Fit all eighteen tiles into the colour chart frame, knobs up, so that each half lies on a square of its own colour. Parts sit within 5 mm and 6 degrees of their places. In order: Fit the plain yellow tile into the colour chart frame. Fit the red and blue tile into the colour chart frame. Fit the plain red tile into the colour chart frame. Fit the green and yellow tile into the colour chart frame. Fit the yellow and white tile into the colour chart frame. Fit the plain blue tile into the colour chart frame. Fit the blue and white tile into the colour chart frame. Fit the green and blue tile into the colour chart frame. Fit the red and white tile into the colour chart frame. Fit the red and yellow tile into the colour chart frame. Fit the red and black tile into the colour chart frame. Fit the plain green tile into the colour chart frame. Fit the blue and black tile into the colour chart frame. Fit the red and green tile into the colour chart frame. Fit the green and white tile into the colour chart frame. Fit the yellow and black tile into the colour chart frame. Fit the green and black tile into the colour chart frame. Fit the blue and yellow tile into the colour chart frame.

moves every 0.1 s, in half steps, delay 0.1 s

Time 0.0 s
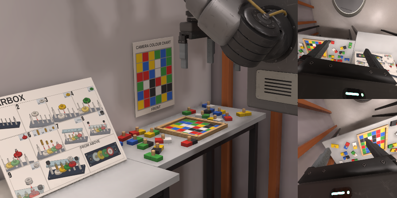C513 R594576682500600500428500431110e650484669 L536555583500600500428500431110e497466538

hold
R502500490
R504500473
R506500447
R509498423
R509498420
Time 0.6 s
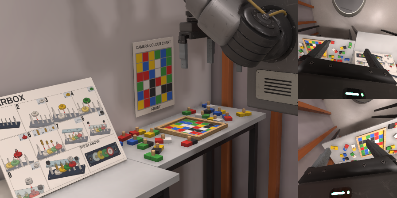C513 R595576676500600500428500431110e652484668 L536555583500600500428500431110e497466538

R509498436
R504500461
hold
hold
hold
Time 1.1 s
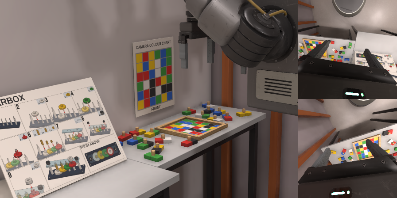C513 R596576665500600500428500431110e653482667 L536555583500600500428500431110e497466538

hold
B500500501
B501500507
B501500517
B502500529
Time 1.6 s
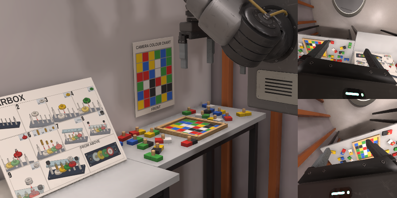C513 R595576665500600500429500430110e652482668 L536555582500600500429500430110e496466537

L496500497 B503500541
R496498497 B505500550
B506500559
R496500497 B506500567
L499500498 B506500574
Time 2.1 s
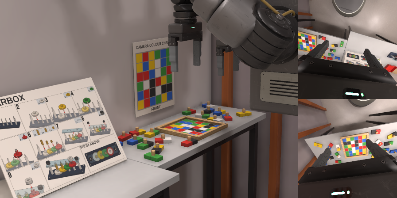C513 R569576661500600500442500419110e629482673 L525555569500600500442500419110e494466520

B507501579
R498498496 B507501581
B507501582
B507501581
B507501579
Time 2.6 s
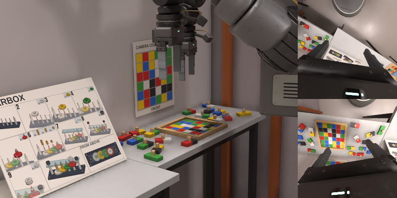C513 R529576644500600500467500405110e583482673 L513555544500600500467500405110e498466489

B506501574
B506501568
B505500561
B505500552
R502500504 B504500542
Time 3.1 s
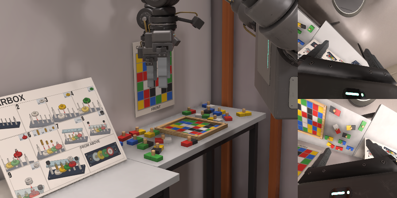C513 R500576621500600500492500400110e543482662 L509555520500600500492500400110e509466462

B503500531
R502500504 L502500504 B501500520
hold
R504498503
hold
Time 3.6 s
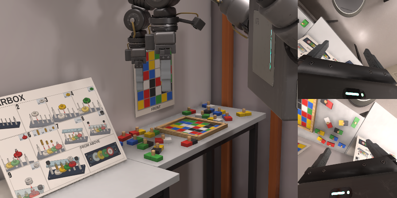C513 R492576613500600500500500400110e529482655 L510555513500600500500500400110e515466453

R501500502 L498500501
hold
hold
hold
hold
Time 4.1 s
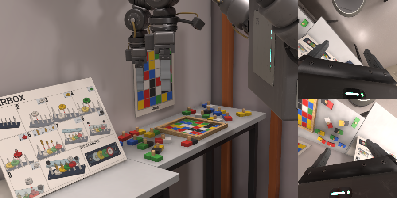C513 R492576613500600500500500400110e529482656 L509555513500600500500500400110e515466453

hold
R502500508
R504502525e515492508
R509504547503500501500e529486516
R517504570e541484521
R525506584e554482530
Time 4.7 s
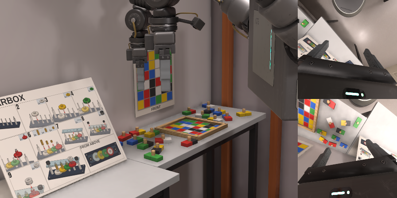C513 R493576617500600501500501400110e532481657 L509555513500600500500500400110e515466453

R532510590e561482533
R535512586e560486531
R534512572499500498500e553490526
R529510555e543494520
R520506533e527494513
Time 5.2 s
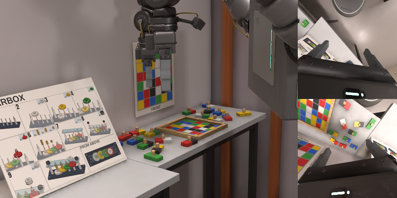C513 R500579637500600501500501400110e546478665 L510555513500600500500500400110e515466453

R509502513500500500500e512498505
Re503498501
hold
hold
R500500500
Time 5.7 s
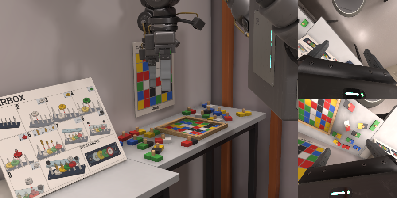C513 R502579641500600500500500400110e549477667 L509555513500600500500500400110e515466453

R501500502
R499498507500502500500
R501496515501506502500e510494502
R502494529504508503500e515490503
R506490542504510503500e522488504
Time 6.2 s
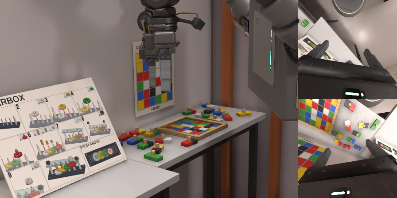C513 R502579643500600500498500400110e550477667 L509555513500600500500500400110e515466453

R510488556505514502500e530488505
R513486570506518503500e537486505
R517484582507522505500e544484506
R524480592507524505500e550484509
R535480599507528505500e556486511
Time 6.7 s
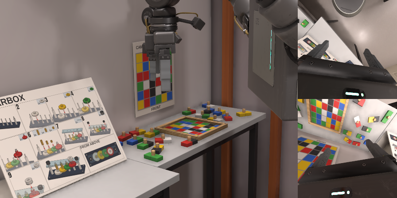C513 R505576659497600505484505401110e558474668 L509555513500600500500500400110e515466453

R543480606507530505500e562488510
R553482612507532505500e566490510
R565484617507534505500e572494511
R576488616507536505500e576498511
R588494614506536506500e579502512
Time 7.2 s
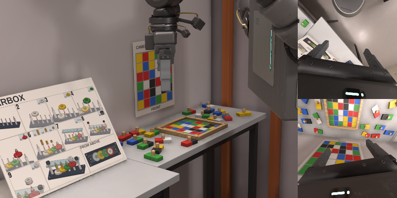C513 R519571688495599512456508410110e577472672 L509555513500600500500500400110e515466453

R601500612503538505500e583508510
R610508604502538504500
R617520596500536504500
R622528584499536503500
R625538572496534502500e578534510
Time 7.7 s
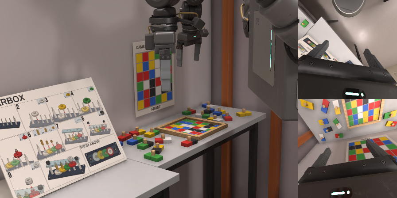C513 R542574710494599514434506426110e593474674 L510555513500600500500500400110e515466453

R625546560496534500500e574540511
R623554548494530501500e571544510
R619558536493528499500e563542507
R612560524493526499500e557544506
R604562512494524497500e550544505
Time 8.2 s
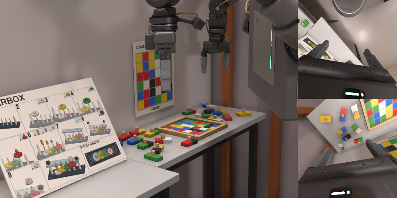C513 R571586723496599509417502445110e610484676 L510555513500600500500500400110e515466453

R596562505494522497500e545544503
R586562499492518498500e539542504
R572556495492514498500e533538503
R562550492493512499500e526534502
R553544492495510498500e522532502
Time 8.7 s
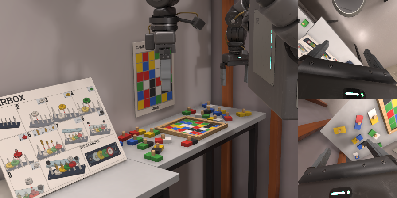C513 R592600724499600503409500458110e621494677 L510555513500600500500500400110e515466453

R543536491496508497500e516524500
R532526492496506497500e512518501
R521518493
R510508497
hold
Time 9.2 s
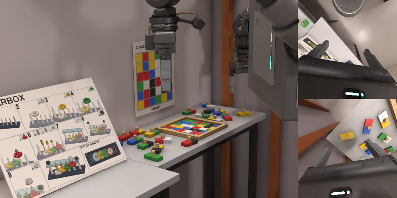C513 R600608722500600500407500464110e625500677 L510555513500600500500500400110e515466453

hold
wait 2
R500514500500502500460
R502532499500502500460
R500558500500500500460
R500572500
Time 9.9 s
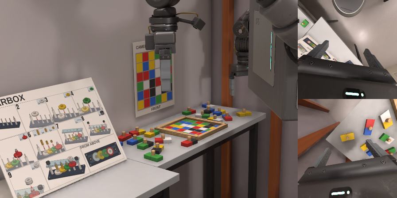C513 R601612722500600500407500464103e624502678 L510555513500600500500500400110e515466453

R500566500500500500460
R500546500500502500460
R502524499500502500461
R501512497
hold
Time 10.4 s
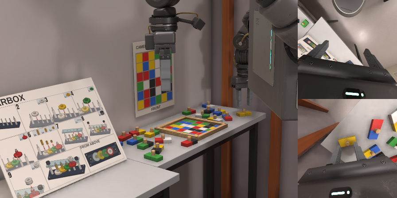C513 R601624722500600500406500465031e622510681 L510555513500600500500500400110e515466453

hold
hold
R500518500
R499536498
R497538499
R498522501500498500472
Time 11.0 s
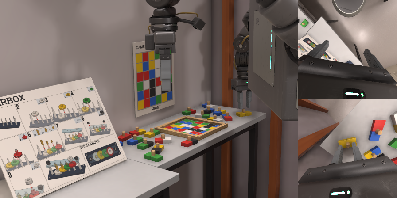C513 R601627721500600500406500465028e621512682 L510555513500600500500500400110e515466453

R500508500
hold
hold
hold
hold
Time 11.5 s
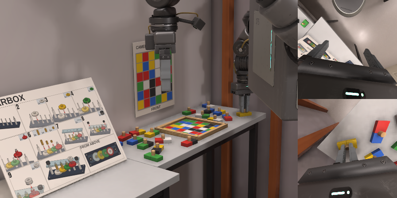C513 R600630722500600500407500464012e620514683 L510555513500600500500500400110e515466453

R500496500
R500474500
R499450498
R485438490500490500500
R468444478500476500500
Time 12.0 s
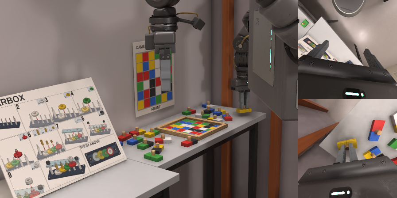C513 R600624722500600500407500464012e621511682 L510555513500600500500500400110e515466453

R437464463500456500500
R415484450500440500500
R395494438500428500500
R382496432500418500500
R378494429500414500500
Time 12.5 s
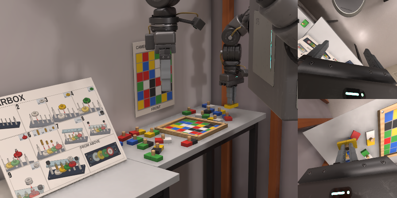C513 R582618711500600500432500427012e617504682 L510555513500600500500500400110e515466453

R377496427500414500500e445522520
R377498427500414500500
R375500428500414500500
R378502429499414498500
R375504428500414500500
